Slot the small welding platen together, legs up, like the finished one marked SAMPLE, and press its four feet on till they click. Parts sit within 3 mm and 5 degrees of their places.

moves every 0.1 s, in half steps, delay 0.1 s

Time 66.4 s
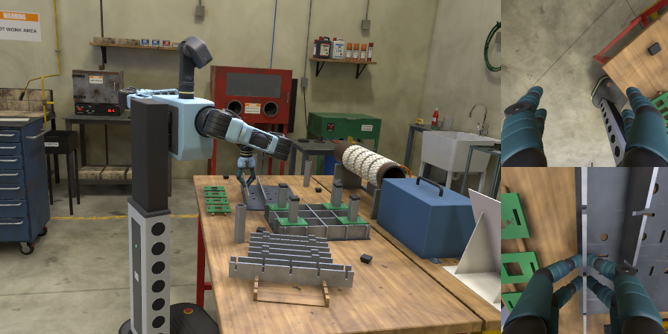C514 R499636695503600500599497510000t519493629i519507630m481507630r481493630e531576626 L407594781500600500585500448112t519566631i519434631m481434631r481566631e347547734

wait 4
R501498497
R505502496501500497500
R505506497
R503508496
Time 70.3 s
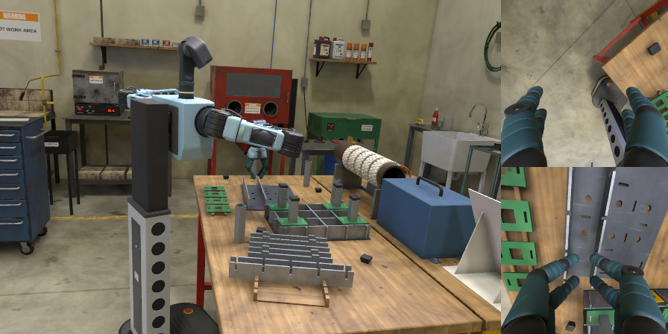C514 R512618674504600502597496524014t519485631i519515631m481515631r481485631e539566602 L407594781500600500585500448112t519566631i519434631m481434631r481566631e347546734

R560446371498474501500
R559446369496474502500
R557448369496474500500
R555450365496474500500
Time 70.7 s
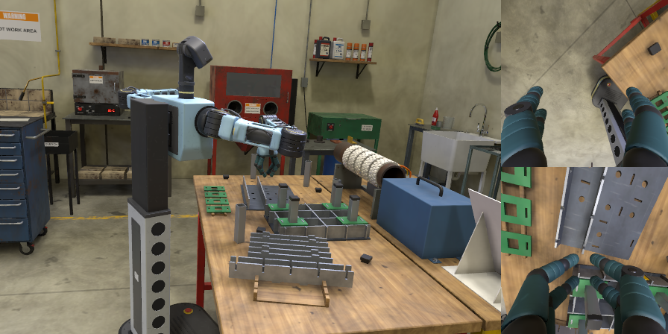C514 R522609654503600502593496537014t519485631i519515631m481516631r481485631e537560578 L407594781500600500585500448112t519566631i519434631m481434631r481566631e347546734

R554456363497474499500
R551468360498472501500
R549482357498472501500
R545492354498472501500
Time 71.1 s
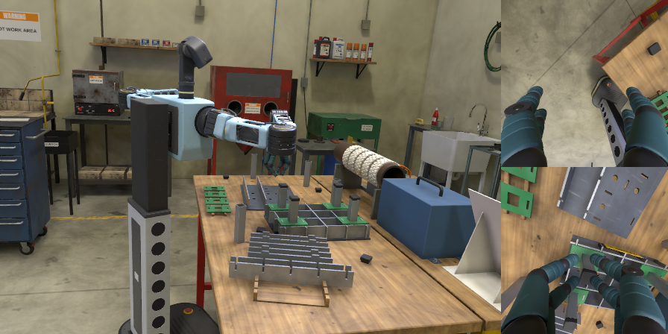C514 R531602632503600502586496550014t519485631i519515631m481516631r481485631e524554555 L407594781500600500585500448112t519566631i519434631m481434631r481566631e347546734

R544498352498470501500e377472410
R540500352497470499500
R536500352497470499500
R530500350497470499500
